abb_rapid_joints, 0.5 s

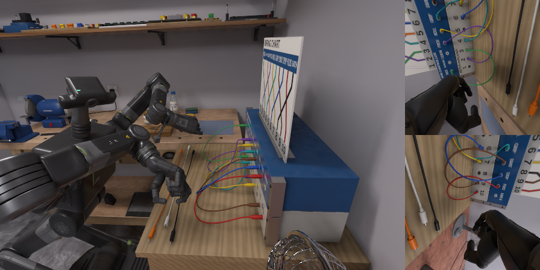R joints 150 42 -113 128 69 -102 40, 477 -265 114, 13 -80 -58, 97 23 -10, 12, tips 17 28 106, 17 66 108, 7 44 74, -10 41 66, -22 39 59. L joints 149 35 -111 127 71 -102 43, 476 225 115, 17 80 -58, -96 27 10, 12, tips 18 -28 107, 18 -66 107, 6 -43 74, -10 -40 66, -22 -39 60. Torso joints 136. Base. Camera 612 -694 513, -9 91 -41, 100 8 -4
T_ROB_R: MoveAbsJ [149.7,41.7,-112.7,127.7,68.7,-102.2,40.1], vmax, fine, tool0;
T_ROB_R: g_MoveTo 11.8;
T_ROB_R: Set_thumb [17.3,27.9,106.3];
T_ROB_R: Set_index [17.3,65.8,108.2];
T_ROB_R: Set_middle [6.6,43.6,73.8];
T_ROB_R: Set_ring [-9.6,40.5,65.5];
T_ROB_R: Set_little [-21.6,39.3,59.1];
T_ROB_L: MoveAbsJ [148.8,35.1,-110.6,126.6,71.1,-102.4,43.2], vmax, fine, tool0;
T_ROB_L: g_MoveTo 11.9;
T_ROB_L: Set_thumb [17.5,-27.8,106.6];
T_ROB_L: Set_index [17.6,-66.2,107.5];
T_ROB_L: Set_middle [6.4,-43.2,73.7];
T_ROB_L: Set_ring [-9.7,-40.1,65.9];
T_ROB_L: Set_little [-21.6,-38.7,59.9];
Set_torso [136.0];
Set_base [0.0,0.0,0.0];

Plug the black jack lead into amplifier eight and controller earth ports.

T_ROB_R: MoveAbsJ [145.6,39.4,-115.9,129.4,64.9,-104.9,50.7], vmax, fine, tool0;
T_ROB_R: g_MoveTo 11.9;
T_ROB_R: Set_index [17.2,65.6,108.2];
T_ROB_R: Set_middle [6.5,43.7,74.0];
T_ROB_R: Set_ring [-9.6,40.9,65.8];
T_ROB_R: Set_little [-21.3,38.6,58.4];
T_ROB_L: MoveAbsJ [146.1,30.2,-115.4,126.3,70.3,-105.1,56.0], vmax, fine, tool0;
T_ROB_L: g_MoveTo 12.3;
T_ROB_L: Set_thumb [17.9,-27.5,106.4];
T_ROB_L: Set_middle [6.4,-43.6,73.0];
T_ROB_L: Set_ring [-9.8,-40.2,65.7];
T_ROB_L: Set_little [-21.4,-38.6,59.9];
